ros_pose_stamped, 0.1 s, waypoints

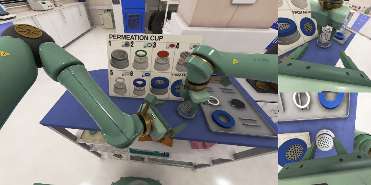R 433 -195 959, 2 -22 -98, -99 -14 1, 55. L 371 -103 977, 50 -78 -38, -84 -54 0, 104. Base. Camera 172 5 1307, 67 5 -74, 7 -100 0
right_pose: {position: {x: 0.4326, y: -0.1953, z: 0.9591}, orientation: {x: 0.750, y: -0.652, z: 0.081, w: 0.075}}
right_gripper: {position: 0.0547}
left_pose: {position: {x: 0.3709, y: -0.1030, z: 0.9768}, orientation: {x: 0.729, y: -0.397, z: 0.490, w: 0.267}}
left_gripper: {position: 0.1040}
base: {forward: 0.0000, left: 0.0000, turn_left: 0.000}

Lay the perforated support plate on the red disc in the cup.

right_pose: {position: {x: 0.4325, y: -0.1949, z: 0.9591}, orientation: {x: 0.748, y: -0.655, z: 0.076, w: 0.073}}
right_gripper: {position: 0.0489}
left_pose: {position: {x: 0.3705, y: -0.1024, z: 0.9773}, orientation: {x: 0.729, y: -0.397, z: 0.490, w: 0.267}}
base: {forward: -0.0002, left: -0.0001, turn_left: 0.000}
